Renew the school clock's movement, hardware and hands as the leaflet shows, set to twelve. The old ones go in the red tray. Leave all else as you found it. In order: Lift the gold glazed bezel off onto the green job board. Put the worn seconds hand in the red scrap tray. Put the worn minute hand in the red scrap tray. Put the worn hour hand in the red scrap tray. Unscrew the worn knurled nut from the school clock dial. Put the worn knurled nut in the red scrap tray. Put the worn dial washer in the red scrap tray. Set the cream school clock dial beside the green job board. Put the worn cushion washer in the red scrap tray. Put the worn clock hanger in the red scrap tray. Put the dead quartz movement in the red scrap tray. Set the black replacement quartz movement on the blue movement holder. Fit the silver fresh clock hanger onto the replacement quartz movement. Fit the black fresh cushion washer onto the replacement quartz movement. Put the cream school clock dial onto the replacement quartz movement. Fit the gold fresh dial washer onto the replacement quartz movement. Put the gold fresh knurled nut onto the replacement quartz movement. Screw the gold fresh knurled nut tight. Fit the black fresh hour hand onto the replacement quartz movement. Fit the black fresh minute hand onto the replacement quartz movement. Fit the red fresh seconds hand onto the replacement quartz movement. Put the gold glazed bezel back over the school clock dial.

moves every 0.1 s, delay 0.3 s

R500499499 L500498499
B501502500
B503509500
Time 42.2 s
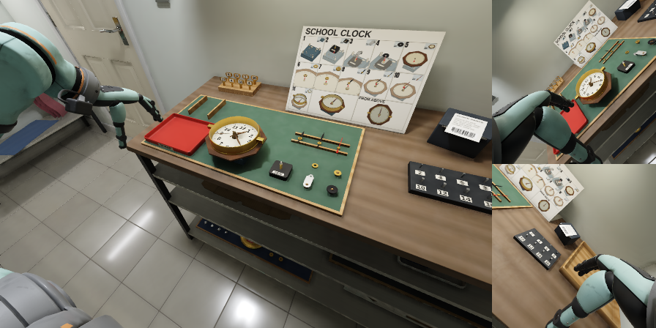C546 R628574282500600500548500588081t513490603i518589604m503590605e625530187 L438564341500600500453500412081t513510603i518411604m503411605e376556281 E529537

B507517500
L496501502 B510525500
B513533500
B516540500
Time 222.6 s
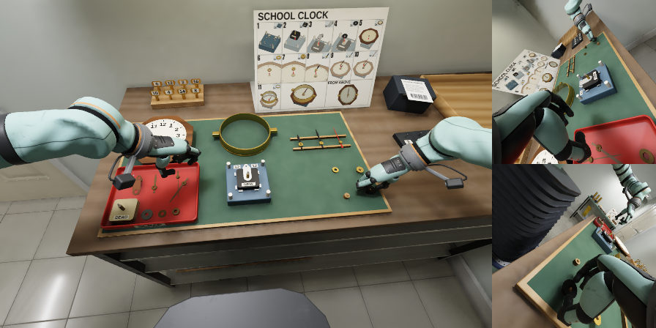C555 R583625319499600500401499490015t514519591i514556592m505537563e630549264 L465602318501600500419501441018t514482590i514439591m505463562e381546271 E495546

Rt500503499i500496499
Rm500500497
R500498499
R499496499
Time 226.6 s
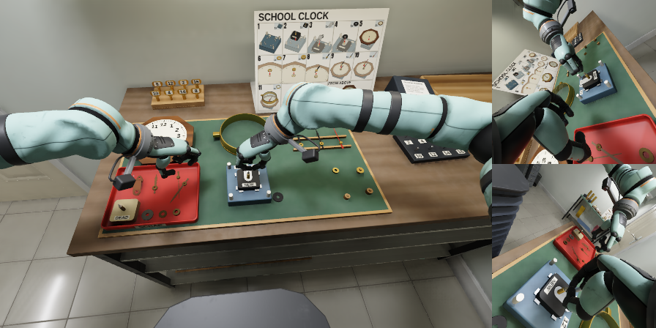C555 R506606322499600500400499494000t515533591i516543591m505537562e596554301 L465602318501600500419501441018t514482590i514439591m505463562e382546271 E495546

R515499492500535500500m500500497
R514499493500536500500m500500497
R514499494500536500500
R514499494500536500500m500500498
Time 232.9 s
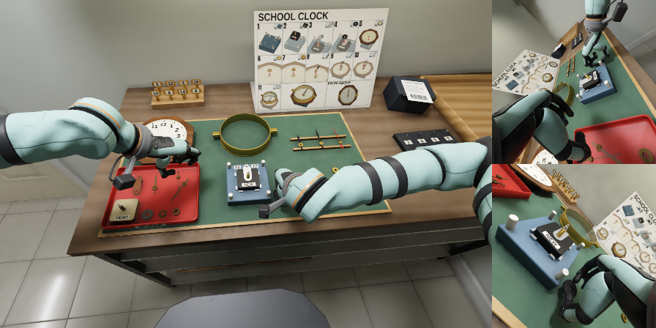C555 R523622315500600501490499600012t515521591i514555592m506537555e599565298 L465602318501600500419501441018t514482590i514439591m505463562e382546271 E495546

Ri501493497m500501499
hold
R501499499
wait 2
R500498499
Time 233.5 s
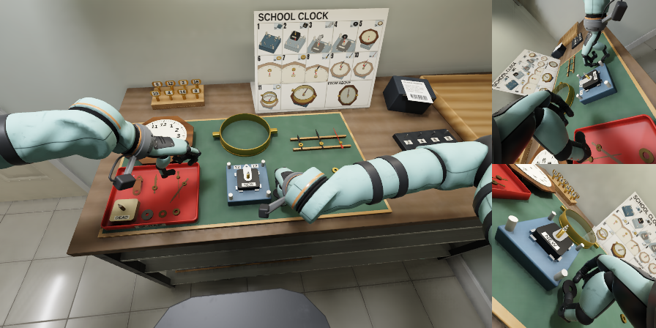C555 R523622315500600501490499600012t514522591i514555592m505538553e599565298 L465602318501600500419501441018t514482590i514439591m505463562e382546271 E495546

R500491499
R500482499
R500475499500498500500e501481504
R498473500500495500500e502479503
R494478502500485500500e507483498
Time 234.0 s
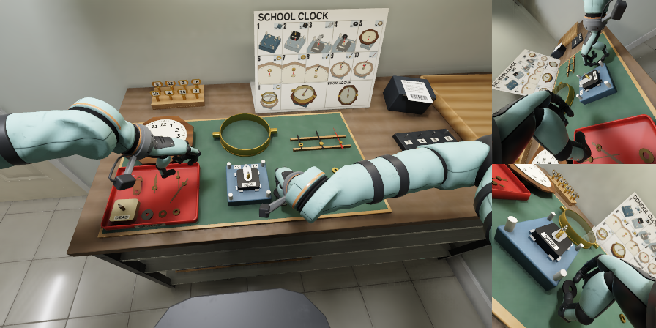C555 R523621314500600501490499600012t514522591i514555592m505538553e599564298 L465602318501600500419501441018t514482590i514439591m505463562e382546271 E495546

R490483503500475500500
R489486504500469500500t500506498i501495498m500500499
R487487505500466500500i500497500
R486490505500466501500t500497502i500501503m500499509
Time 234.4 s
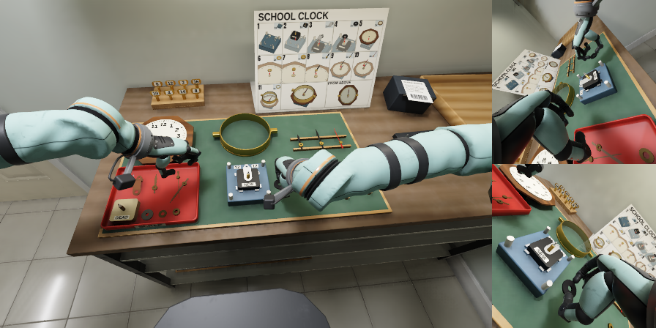C555 R522611315500600501479499598009t514524590i515552591m505538553e601556298 L465602318501600500419501441018t514482590i514439591m505463562e382546271 E495546

R485494506500466501500t500500502i500498503
R486497505500469501500t500502502i500497502
R492498503500482501500t500504500i500495500
Rt500505500i500495500
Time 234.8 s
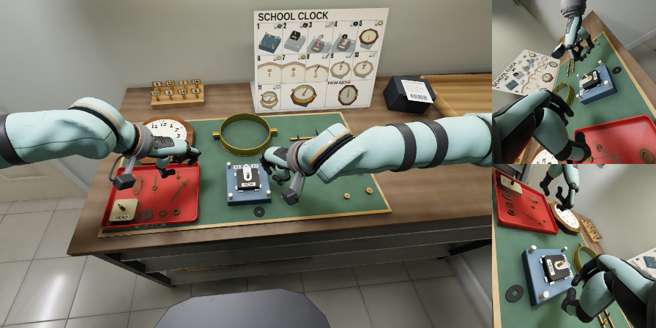C555 R516606317500600501435500576001t515529589i516548590m506537554e605551296 L465602318501600500419501441018t514482590i514439591m505463562e381546271 E495546

Rt500505500
R500498498500499500500t500499500i499505500
R499499495500495500500t500492500i499511499
R499500491501489500500t499487500i498516499
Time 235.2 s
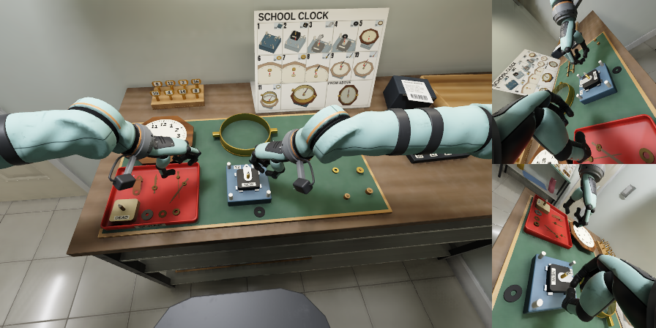C555 R512605319500600500416499555000t515531591i516544592m506537562e605550296 L465602318501600500419501441018t514482590i514439591m505463562e382546271 E495546

R499502485501481500500t499486500i498516499
R497503480501474500500t499489501i499511500
R496503478501469500500
R496502477501467500500t500497499
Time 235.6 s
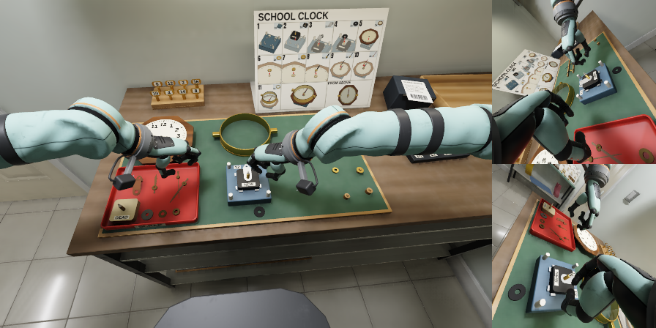C555 R512605317499600501412499547006t514526591i515553591m506537562e605550296 L465602318501600500419501441018t514482590i514439591m505463562e382546271 E495546

R497504479501470500500t500499499
R497506483501474500500
R498510489500484500500
R499515493500493500500
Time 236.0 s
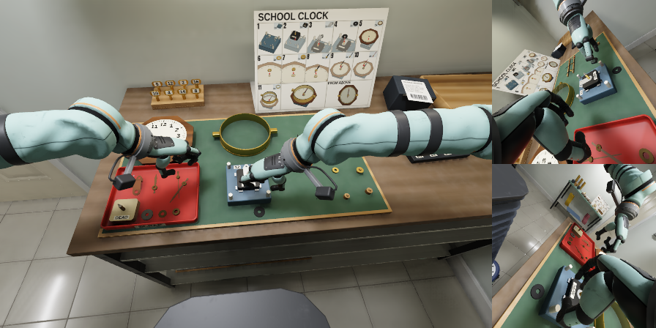C555 R511607308499600503400499504022t513516591i514564591m506537562e605549296 L465602318501600500419501441018t514482590i514439591m505463562e381546271 E495546

R500518496
R500518499
R500517500
R500516500
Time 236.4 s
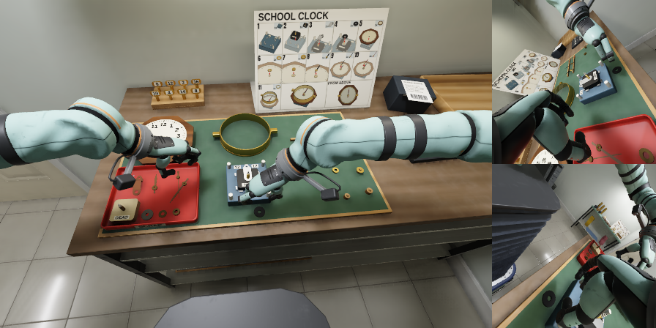C555 R510612303498600503402499478022t514515590i514564591m506537562e603553297 L465602318501600500419501441018t514482590i514439591m505463562e382546271 E495546

R500509500
hold
hold
R501506500
